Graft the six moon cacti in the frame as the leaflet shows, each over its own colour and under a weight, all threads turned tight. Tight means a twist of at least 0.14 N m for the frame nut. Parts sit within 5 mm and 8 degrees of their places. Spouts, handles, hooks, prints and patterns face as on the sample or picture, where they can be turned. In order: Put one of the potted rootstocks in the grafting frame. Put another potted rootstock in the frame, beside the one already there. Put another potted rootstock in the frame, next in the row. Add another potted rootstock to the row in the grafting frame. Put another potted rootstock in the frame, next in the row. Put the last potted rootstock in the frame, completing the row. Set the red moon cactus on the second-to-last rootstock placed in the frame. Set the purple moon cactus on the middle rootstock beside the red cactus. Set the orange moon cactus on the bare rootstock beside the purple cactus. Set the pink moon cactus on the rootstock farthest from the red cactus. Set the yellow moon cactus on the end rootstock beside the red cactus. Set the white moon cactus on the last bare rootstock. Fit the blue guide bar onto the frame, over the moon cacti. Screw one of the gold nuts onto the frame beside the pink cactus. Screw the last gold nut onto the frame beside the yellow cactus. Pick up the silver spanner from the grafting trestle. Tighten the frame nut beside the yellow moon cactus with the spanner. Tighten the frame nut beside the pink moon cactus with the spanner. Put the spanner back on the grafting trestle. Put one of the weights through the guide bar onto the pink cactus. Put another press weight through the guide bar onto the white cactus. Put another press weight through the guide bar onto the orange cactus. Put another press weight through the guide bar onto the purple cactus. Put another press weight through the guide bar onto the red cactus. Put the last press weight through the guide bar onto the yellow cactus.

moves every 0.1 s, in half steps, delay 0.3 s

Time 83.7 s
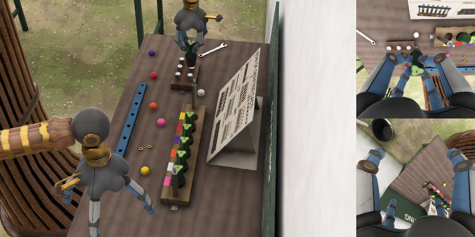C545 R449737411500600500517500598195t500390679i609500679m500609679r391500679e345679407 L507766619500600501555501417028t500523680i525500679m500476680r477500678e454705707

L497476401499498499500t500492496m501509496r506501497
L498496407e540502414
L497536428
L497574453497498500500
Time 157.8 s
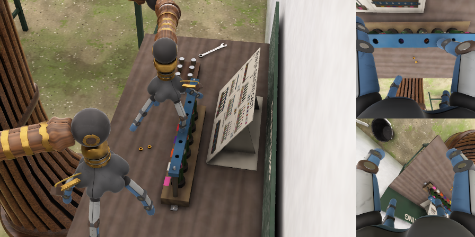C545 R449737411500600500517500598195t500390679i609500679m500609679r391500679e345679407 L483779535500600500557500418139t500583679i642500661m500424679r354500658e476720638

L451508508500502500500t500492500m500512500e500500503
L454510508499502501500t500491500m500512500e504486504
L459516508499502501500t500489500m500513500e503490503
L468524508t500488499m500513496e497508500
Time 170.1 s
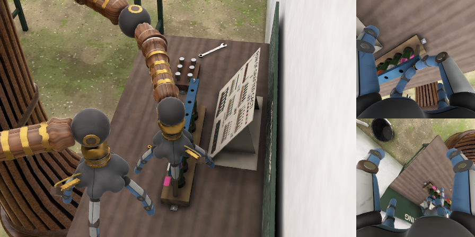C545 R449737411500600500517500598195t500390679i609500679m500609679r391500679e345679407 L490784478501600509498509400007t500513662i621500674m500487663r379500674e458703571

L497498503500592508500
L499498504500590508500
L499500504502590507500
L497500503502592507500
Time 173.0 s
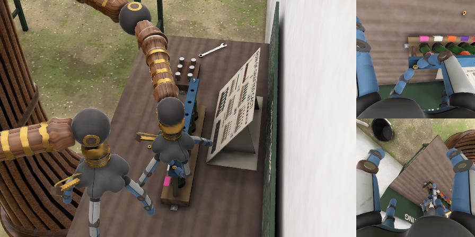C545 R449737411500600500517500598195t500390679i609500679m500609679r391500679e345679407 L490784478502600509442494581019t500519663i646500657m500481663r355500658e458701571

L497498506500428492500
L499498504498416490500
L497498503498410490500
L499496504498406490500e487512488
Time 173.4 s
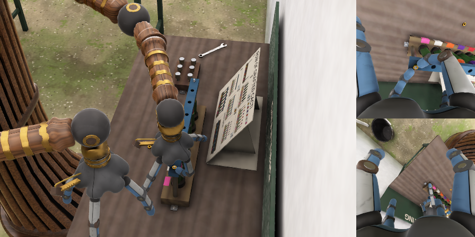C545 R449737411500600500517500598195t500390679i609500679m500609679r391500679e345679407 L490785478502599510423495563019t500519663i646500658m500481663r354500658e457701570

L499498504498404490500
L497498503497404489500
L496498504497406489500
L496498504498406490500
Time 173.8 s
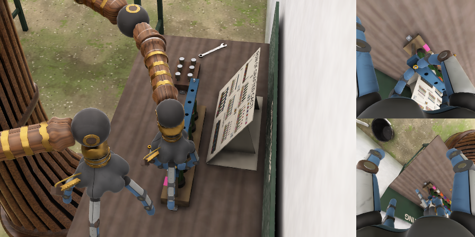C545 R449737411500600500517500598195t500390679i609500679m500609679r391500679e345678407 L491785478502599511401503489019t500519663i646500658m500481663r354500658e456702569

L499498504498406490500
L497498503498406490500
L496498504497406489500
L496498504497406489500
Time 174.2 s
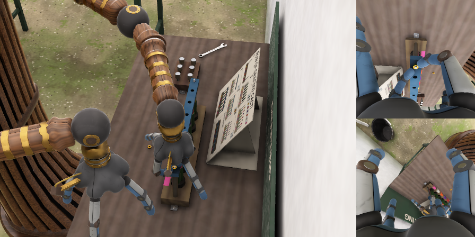C545 R449737411500600500517500598195t500390679i609500679m500609679r391500679e345678407 L491785478502599511434510426019t500519663i646500658m500481663r354500658e456702569

L499498504498406490500
L497498503497406492500
L494496503498408490500
L497496506498410490500
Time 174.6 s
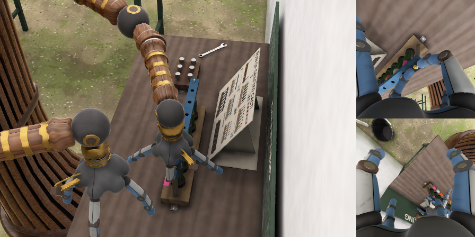C545 R449737411500600500517500598195t500390679i609500679m500609679r391500679e345678407 L490785478502599511492511401019t500519663i646500658m500481663r354500658e457703570

L497498503498410490500
L499498504498410490500
L497498503498410490500
L499498504498410490500e490510490
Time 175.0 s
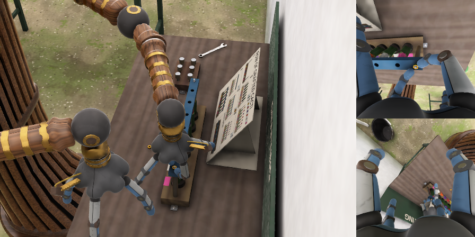C545 R449737411500600500517500598195t500390679i609500679m500609679r391500679e345678407 L490785478501599511559508419019t500519663i646500658m500481663r354500658e457703570

L497498503498410490500
L497498503498410490500
L497496503498410490500
L496498504498410490500
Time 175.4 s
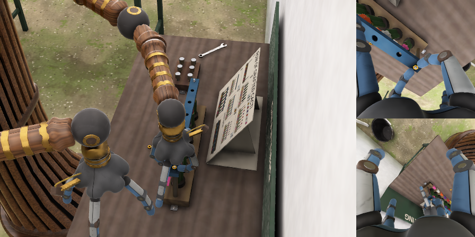C545 R449737411500600500517500598195t500390679i609500679m500609679r391500679e345679407 L490785478501599510597501476019t500519663i646500658m500481663r354500658e457704570

L496498504498408490500
L499498504498408490500
L499498504498410490500
L496498504498410490500
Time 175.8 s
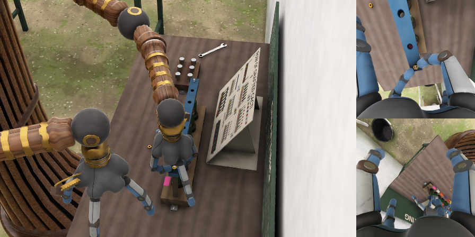C545 R449737411500600500517500598195t500390679i609500679m500609679r391500679e345679407 L490785478502599510590494544019t500519663i646500658m500481663r354500658e457705570

L496498504497416492500
L497498503498424493500
L497498503500448494500
L497498503500478497500
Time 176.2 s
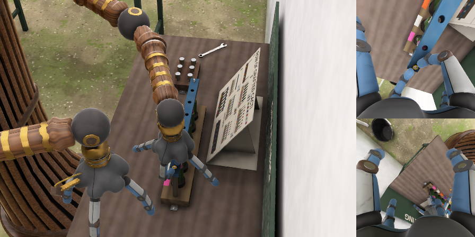C545 R449737411500600500517500598195t500390679i609500679m500609679r391500679e345679407 L490785478502599510540490591019t500519663i646500658m500481663r354500658e457705570

hold
Lt500499500m500501500
Lt500495500m500505500
hold
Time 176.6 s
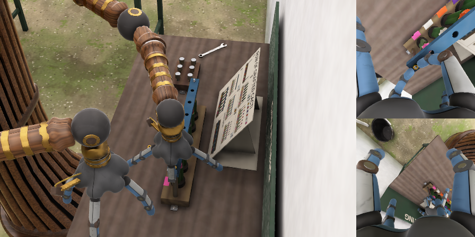C545 R449737411500600500517500598195t500390679i609500679m500609679r391500679e345679407 L490785478502599510509490599019t500519663i646500658m500481663r354500658e456706570

Lt500497500m500502500
Lt500498498i499500501m500503497r502500502
Lt500497497i494500505m500505496r506500505
Li491500507r508500506
Lt500498499i492500507m500504498r508500506
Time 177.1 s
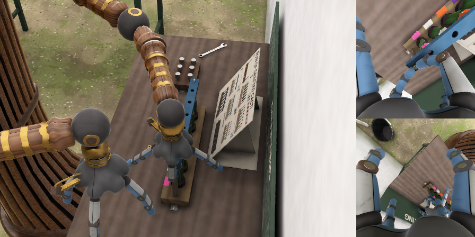C545 R449737411500600500517500598195t500390679i609500679m500609679r391500679e345679407 L490785478502599510509490599011t500515663i646500658m500484663r354500658e456706570

Li492500506r508500506
Li492500506r508500505
Lr508500505
Li494500504r508500505
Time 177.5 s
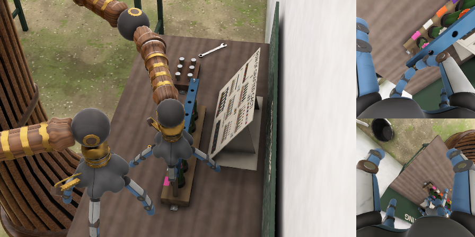C545 R449737411500600500517500598195t500390679i609500679m500609679r391500679e345679407 L490785478502599510509490599009t500514662i638500665m500486662r363500664e456705570

L496498504500520503500
L496498504500550506500r505500503
L499498504502572507500i498500501r505500503e488506489
L499498504500584508500r505500503
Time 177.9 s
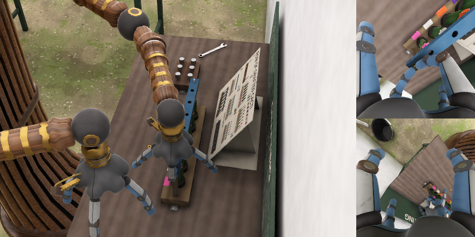C545 R449737411500600500517500598195t500390679i609500679m500609679r391500679e345679407 L490785478502599510512490599009t500514662i629500671m500486662r372500670e456705570

L496500504502592510500i498500501
L496498504502594510500i498500501
L497498503502592510500i498500501
L499500504500592508500i498500501
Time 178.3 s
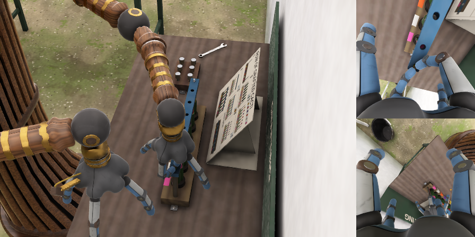C545 R449737411500600500517500598195t500390679i609500679m500609679r391500679e345679407 L490785478501599510564491577007t500513662i627500672m499486662r378500674e457706570

L499500504500594508500i498500501
L499500504502594510500
L497498503502592510500i498500501
L497498503500592508500
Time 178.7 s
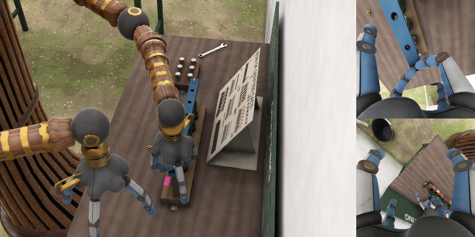C545 R449737411500600500517500598195t500390679i609500679m500609679r391500679e345679407 L490785478501599510599497516007t500513661i625500673m499486662r379500675e457705570

L497500503500594508500
L496500504502594510500i498500501
L496500504502592510500
L499500504502592510500
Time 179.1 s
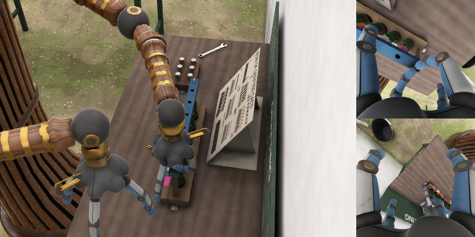C545 R449737411500600500517500598195t500390679i609500679m500609679r391500679e345679407 L490785478502599510585504447007t500513661i623500674m500486662r379500675e457704570

L499500504502594510500
L496500504502594510500
L496500504502592510500
L499500504502592510500
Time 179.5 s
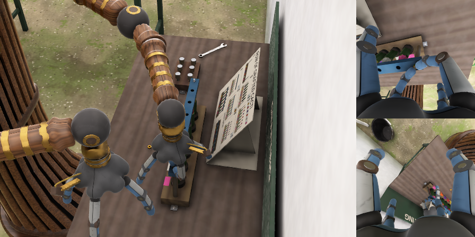C545 R449737411500600500517500598195t500390679i609500679m500609679r391500679e345679407 L490785478501599511529510405007t500513661i621500675m500487662r379500675e456703570

L499500504500592508500
L497500506500592508500
L499500504502594510500
L499500504502594510500
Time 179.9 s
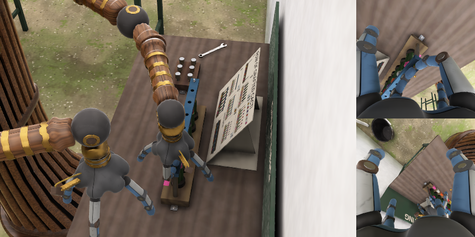C545 R449737411500600500517500598195t500390679i609500679m500609679r391500679e345679407 L490785478502599511458511410007t500513662i621500675m500487662r379500675e456702569

L497498503502592510500
L497498503502592510500
L497500503502592510500
L499500504502594510500t500498499
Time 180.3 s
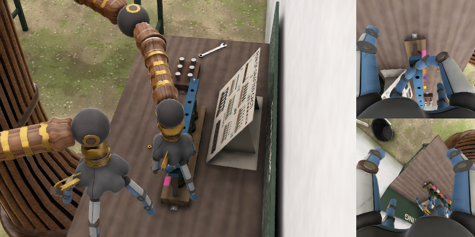C545 R449737411500600500517500598195t500390679i609500679m500609679r391500679e345679407 L490785478502599511409506460007t500514662i621500675m500487661r379500675e457702570

L499500504502594510500
L497500503502592510500
L496500504502590510500
L496500504500584508500
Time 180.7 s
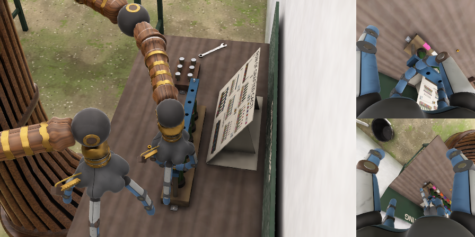C545 R449737411500600500517500598195t500390679i609500679m500609679r391500679e345679407 L490785478502599510405499530007t500514662i621500675m500487661r379500675e457701570

L497500506502572507500m500502499
L496500504502542504500t500499500m500501500
Lt500501500m499500500
Lt500502500m500499500
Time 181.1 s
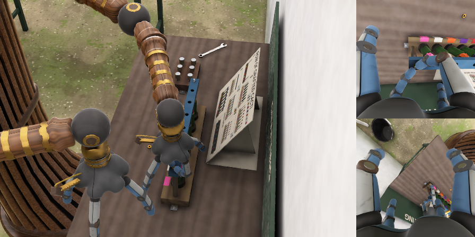C545 R449737411500600500517500598195t500390679i609500679m500609679r391500679e345679407 L490785478502599510448493585007t500513662i621500675m501487661r379500675e457701570

Lt500503500m500498500
L499498504t500503500m500497500
Lt500503500m500496500
Li504500498r495500498
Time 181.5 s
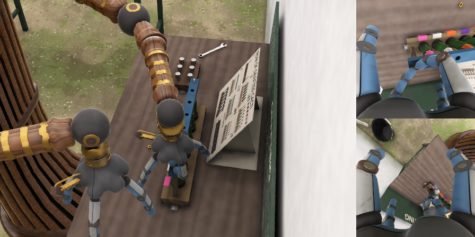C545 R449737411500600500517500598195t500390679i609500679m500609679r391500679e345679407 L490785478502599510454492588009t500515662i621500675m500486661r379500675e457701570

Lt500502501i514500491m500498501r486500492
Li516500490r484500490
Li516500489r485500490
Li512500491m500499501r488500491
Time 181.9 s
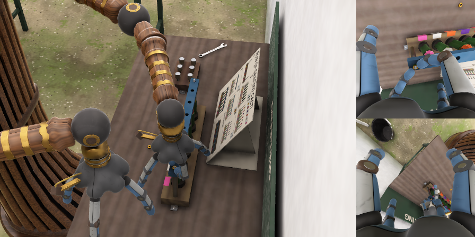C545 R449737411500600500517500598195t500390679i609500679m500609679r391500679e345679407 L490785478502599510453492588016t500518662i623500674m500482661r376500673e457701570

Li508500493r492500493
Lr495500496
Lr497500497
L497498503500496500500i502500499r495500496
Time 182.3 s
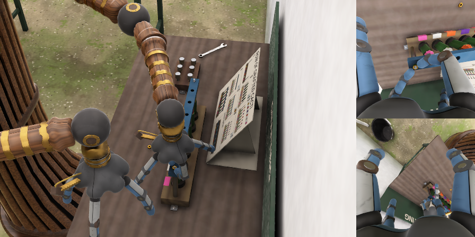C545 R449737411500600500517500598195t500390679i609500679m500609679r391500679e345679407 L490785478502599510453492588018t500519663i642500661m500481662r358500661e457701570

L497498503498470496500
L496498504498440493500r498500498
L497498506498420493500e488512489
L497498503497412492500
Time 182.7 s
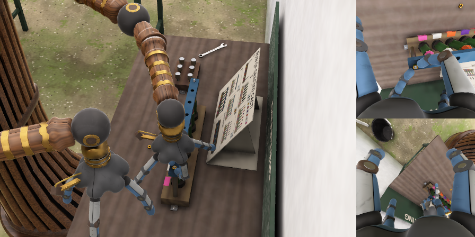C545 R449737411500600500517500598195t500390679i609500679m500609679r391500679e345679407 L490785478502599510449492586018t500519663i646500658m500481663r355500659e457701570

L497498503498408490500
L497498503498406490500
L497498503498408490500
L499498504498408490500
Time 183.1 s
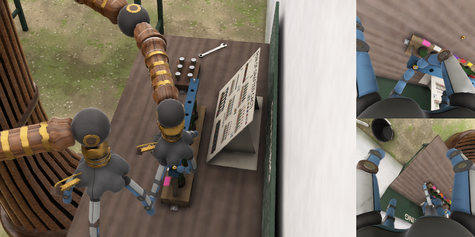C545 R449737411500600500517500598195t500390679i609500679m500609679r391500679e345678407 L490785478502599510409497541018t500519663i646500658m500481663r354500658e457702570

L499498504497408489500
L496498504497408489500
L496498504498406490500
L499496504498406490500
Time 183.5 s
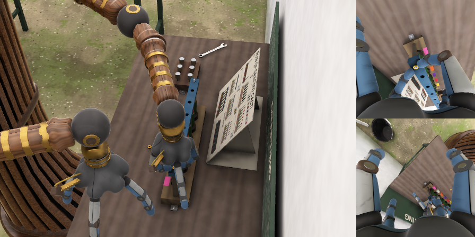C545 R449737411500600500517500598195t500390679i609500679m500609679r391500679e345678407 L491785478502599511408506462018t500519663i646500658m500481663r354500658e457702570

L497498503498408490500
L497498503498408490500
L497498503498408490500
L497498506498408490500
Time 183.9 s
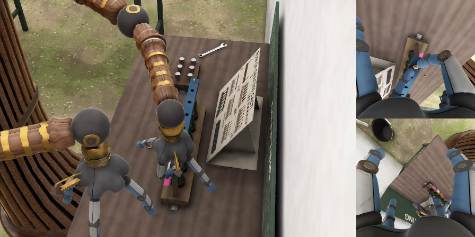C545 R449737411500600500517500598195t500390679i609500679m500609679r391500679e345678407 L490785478502599511448510415018t500519663i646500658m500481663r354500658e457702570

L497498506498408490500e490512493
L499498504497406489500
L497498503498406490500
L497496503498408490500
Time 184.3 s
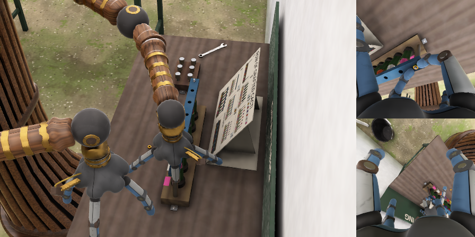C545 R449737411500600500517500598195t500390679i609500679m500609679r391500679e345678407 L490785478501599511517511402018t500519663i646500658m500481663r354500658e456702569

L494496503498408490500
L497496503498408490500
L497498503498408490500
L497498503498408490500
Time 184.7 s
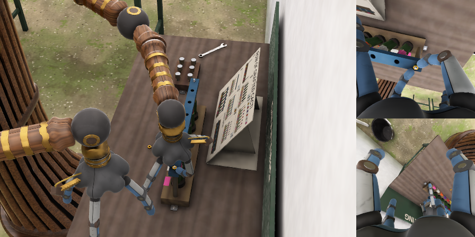C545 R449737411500600500517500598195t500390679i609500679m500609679r391500679e345679407 L490785478501599511578506438018t500519663i646500658m500481663r354500658e456704570

L496498504498408490500
L497498506498406490500
L499498504498406490500
L499498504498408490500
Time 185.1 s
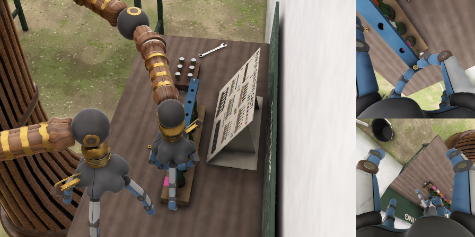C545 R449737411500600500517500598195t500390679i609500679m500609679r391500679e345679407 L490785478501599510600498504018t500519663i646500658m500481663r354500658e456704570

L497498503498408490500
L497498503498408490500
L496498504498412490500e488514489
L496498504497420492500
